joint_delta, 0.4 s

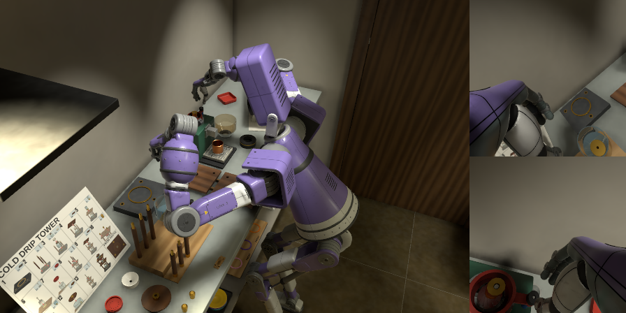R joints 141 64 -101 101 68 -75 60, 582 -332 258, 0 0 -100, 94 -35 0, 28, tips 15 26 124, 24 68 125, 6 68 125, -10 40 66. L joints 108 60 -25 125 85 -115 44, 418 250 384, 0 0 -100, -99 15 0, 43, tips 15 -18 124, 24 -75 126, 6 -76 125, -10 -40 66. Torso joints 367. Base. Camera -230 1179 1313, 30 -71 -64, -92 -39 1

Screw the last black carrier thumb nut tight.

R502501503500503495498501t499499500i500500500m500500500r500500500 L500500500500500500500499t500499500i500501500r500500500 B500500500
